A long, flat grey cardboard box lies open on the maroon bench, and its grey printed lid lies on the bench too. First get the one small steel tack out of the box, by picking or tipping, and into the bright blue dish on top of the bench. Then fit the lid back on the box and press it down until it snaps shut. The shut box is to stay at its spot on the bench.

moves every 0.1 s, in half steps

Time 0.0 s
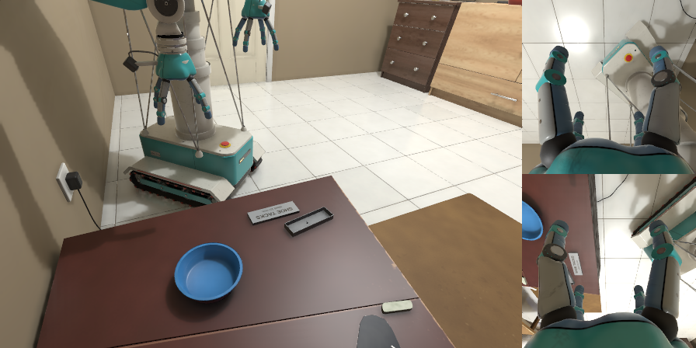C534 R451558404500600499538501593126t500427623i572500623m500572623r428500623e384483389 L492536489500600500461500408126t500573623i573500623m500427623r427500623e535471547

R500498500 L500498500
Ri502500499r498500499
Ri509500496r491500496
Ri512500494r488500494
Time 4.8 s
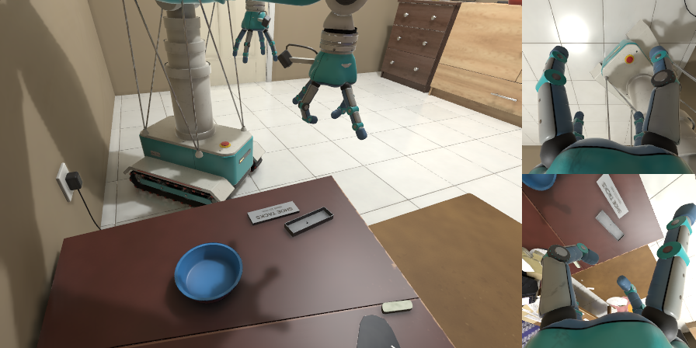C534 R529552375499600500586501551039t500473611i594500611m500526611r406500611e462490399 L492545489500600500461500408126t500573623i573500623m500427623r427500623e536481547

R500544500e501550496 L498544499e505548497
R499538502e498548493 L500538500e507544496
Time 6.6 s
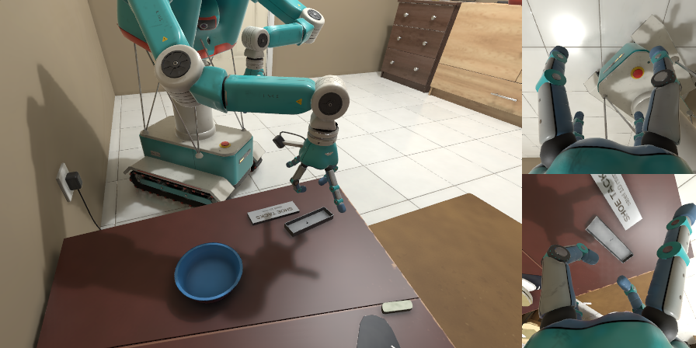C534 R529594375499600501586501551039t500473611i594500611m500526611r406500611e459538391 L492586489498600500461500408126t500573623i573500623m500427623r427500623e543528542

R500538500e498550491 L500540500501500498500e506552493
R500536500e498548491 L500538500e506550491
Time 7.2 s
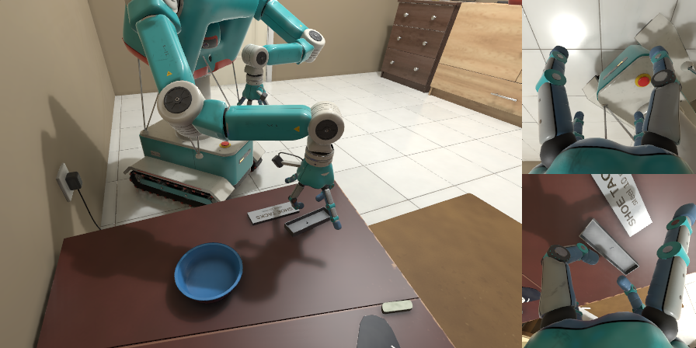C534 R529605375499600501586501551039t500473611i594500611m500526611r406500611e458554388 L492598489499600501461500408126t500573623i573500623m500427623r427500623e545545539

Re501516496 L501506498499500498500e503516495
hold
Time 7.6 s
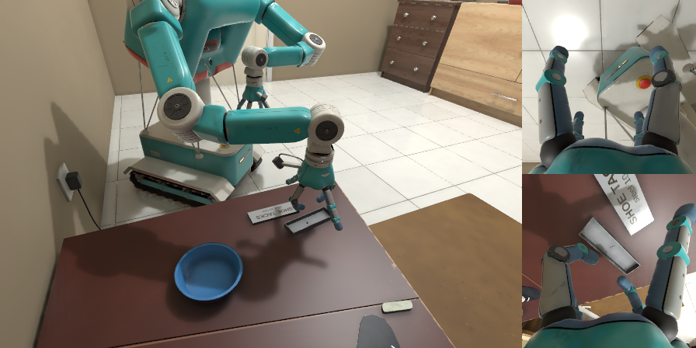C534 R530606374500600500586500551039t500473611i594500611m500526611r406500611e458556387 L492600489500600500461500408126t500573623i573500623m500427623r427500623e546547539

L499500502
hold
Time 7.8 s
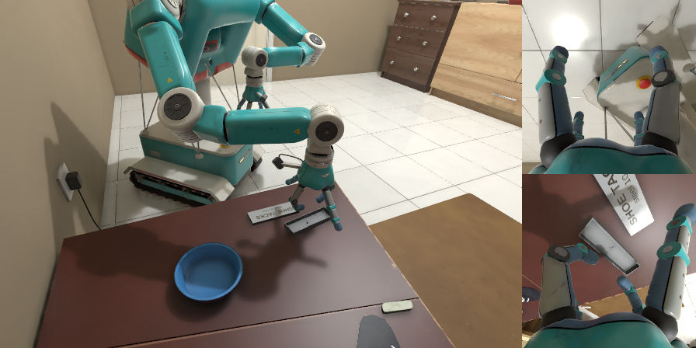C534 R530606374500600500586500551039t500473611i594500611m500526611r406500611e458556387 L492600489500600500461500408126t500573623i573500623m500427623r427500623e546547539

E509500
hold
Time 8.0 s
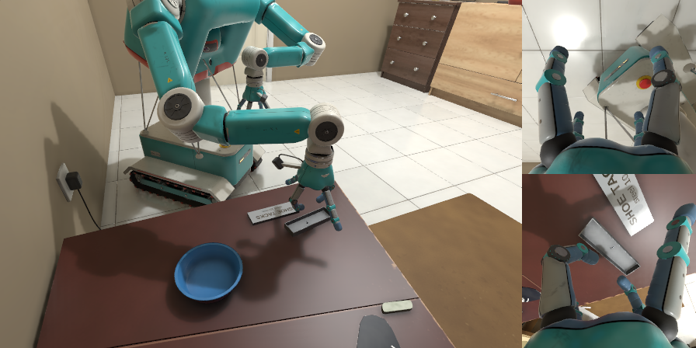C534 R530606374500600500586500551039t500473611i594500611m500526611r406500611e458556387 L492600489500600500461500408126t500573623i573500623m500427623r427500623e546547539

hold
hold
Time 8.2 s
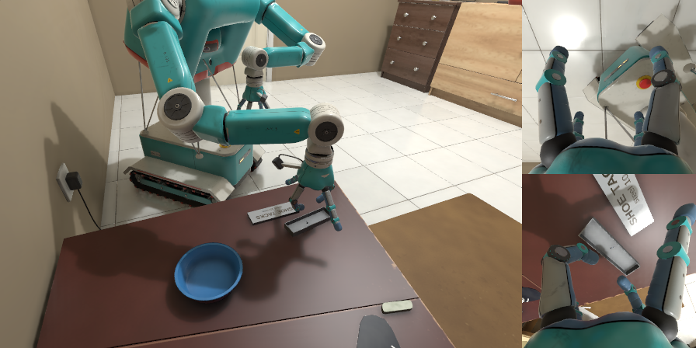C534 R530606374500600500586500551039t500473611i594500611m500526611r406500611e458556387 L492600489500600500461500408126t500573623i573500623m500427623r427500623e546547539

hold
hold
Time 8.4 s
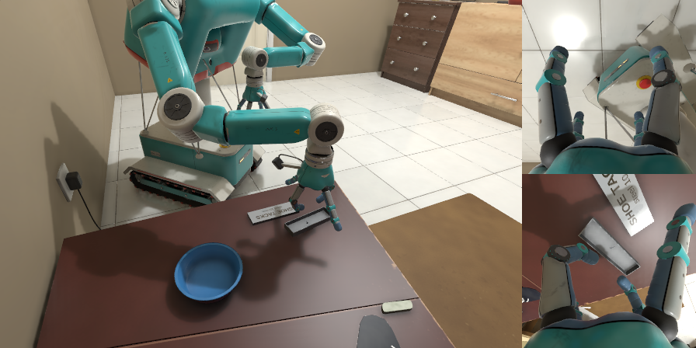C534 R530606374500600500586500551039t500473611i594500611m500526611r406500611e458556387 L492600489500600500461500408126t500573623i573500623m500427623r427500623e546547539

R499508502500506500500t500508500i503500498m500492500r497500498
R499520502500510500500t500503499m500497499
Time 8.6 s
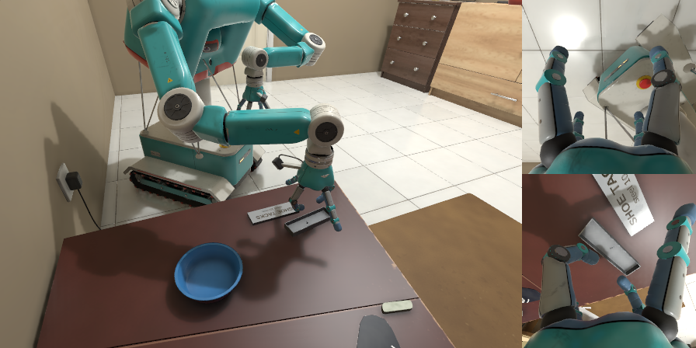C534 R530607375500600500587500550037t500474611i594500611m500525611r406500611e458556387 L492600489500600500461500408126t500573623i573500623m500427623r427500623e546547539

R499530504500514500500t500509495i500500499m500486492r500500499
R499534504501516498500t500503500i501500499m500495500r499500499
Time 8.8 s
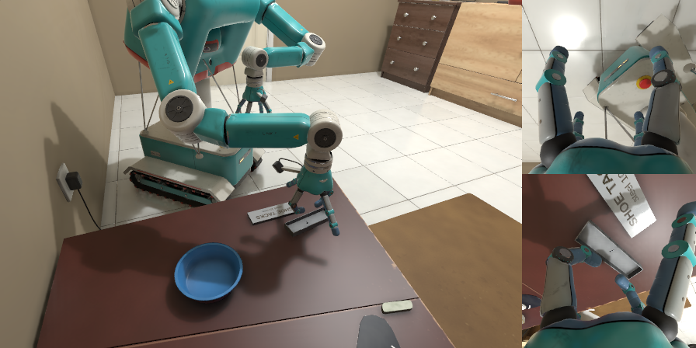C534 R530610375500600500589500545029t500478610i595500609m500520610r405500609e459558389 L492600489500600500461500408126t500573623i573500623m500427623r427500623e546547539

R499542504501514498500
R499544502498510499500t500500503m500500504
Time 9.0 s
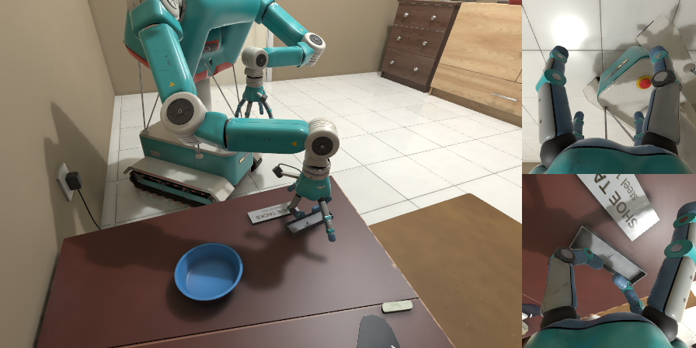C534 R530615375500600501592499540022t500481610i596500609m500517610r404500609e459560390 L492600489500600500461500408126t500573623i573500623m500427623r427500623e546547539

R499536502498506499500t500502501
R499526502500502500500t500504500m500499500
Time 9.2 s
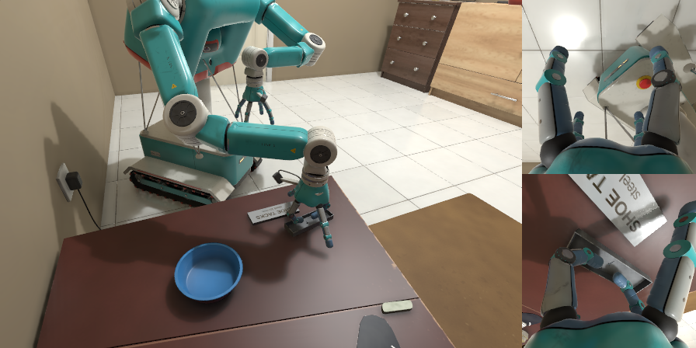C534 R530620375500600500593500538022t500481611i596500609m500517611r404500609e459561391 L492600489500600500461500408126t500573623i573500623m500427623r427500623e546547539

R500516500t500507495i498500502m500488492r502500502
R500508500t500502500i500500499m500499500r500500499
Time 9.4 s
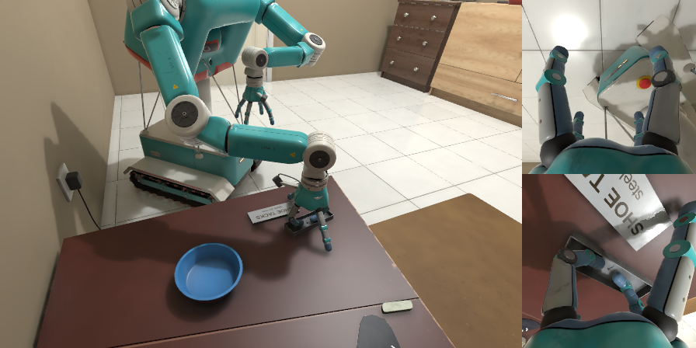C534 R530622375500600500593500538017t500485610i596500609m500515610r404500609e460561392 L492600489500600500461500408126t500573623i573500623m500427623r427500623e546547539

R500502500t500504498i498500502m500492496r502500502
Rt500498503i500500499m500505504r500500499
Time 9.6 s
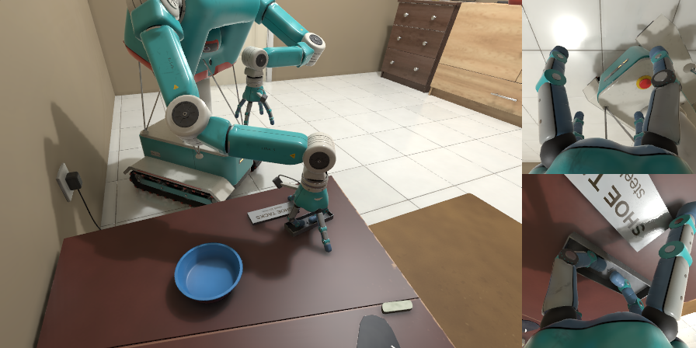C534 R530623375500600500593500538012t500486609i595500609m500511608r405500609e460561392 L492600489500600500461500408126t500573623i573500623m500427623r427500623e546547539

Ri502500498r498500498
Rt500497503
